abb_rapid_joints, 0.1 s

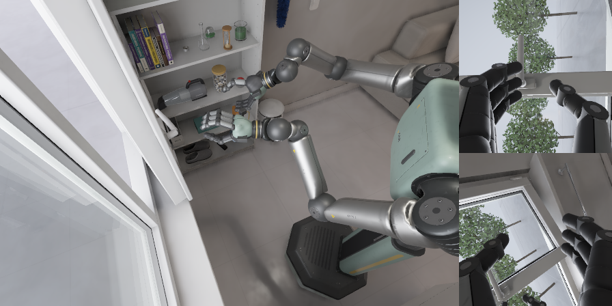R joints 65 31 -42 103 -73 -49 -67, 718 -100 1319, 80 25 -55, -55 -8 -83, 73, tips 0 -46 145, 23 44 147, 0 44 147, -23 44 147. L joints 33 -9 -36 103 70 -31 -42, 714 126 1379, 94 34 1, -3 11 -99, 37, tips 0 29 145, 23 -26 147, 0 -26 147, -23 -26 147. Torso joints 930. Camera 432 544 1955, 25 -51 -82, -92 -38 -5
T_ROB_R: MoveAbsJ [64.7,31.0,-41.8,102.7,-72.7,-48.9,-67.1], vmax, fine, tool0;
T_ROB_R: g_MoveTo 73.0;
T_ROB_R: Set_thumb [0.0,-46.4,145.0];
T_ROB_R: Set_index [23.0,43.9,146.8];
T_ROB_R: Set_middle [0.0,44.3,146.7];
T_ROB_R: Set_ring [-23.0,44.1,146.6];
T_ROB_L: MoveAbsJ [32.6,-9.3,-35.8,103.2,69.5,-31.2,-41.8], vmax, fine, tool0;
T_ROB_L: g_MoveTo 37.1;
T_ROB_L: Set_thumb [0.0,28.5,144.5];
T_ROB_L: Set_index [23.0,-26.3,146.7];
T_ROB_L: Set_middle [0.0,-26.3,146.7];
T_ROB_L: Set_ring [-23.0,-26.3,146.7];
Set_torso [929.8];

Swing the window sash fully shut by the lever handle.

T_ROB_R: MoveAbsJ [62.3,34.6,-40.5,105.2,-72.6,-46.7,-67.4], vmax, fine, tool0;
T_ROB_R: g_MoveTo 72.9;
T_ROB_R: Set_thumb [0.0,-46.0,145.0];
T_ROB_R: Set_index [23.0,44.2,146.8];
T_ROB_R: Set_middle [0.0,44.6,146.7];
T_ROB_R: Set_ring [-23.0,44.4,146.7];
T_ROB_L: MoveAbsJ [34.6,-6.8,-38.1,101.6,66.7,-28.7,-36.4], vmax, fine, tool0;
T_ROB_L: g_MoveTo 37.9;
T_ROB_L: Set_thumb [0.0,29.3,145.1];
T_ROB_L: Set_index [23.0,-27.0,147.0];
T_ROB_L: Set_middle [0.0,-27.0,147.0];
T_ROB_L: Set_ring [-23.0,-27.0,147.0];
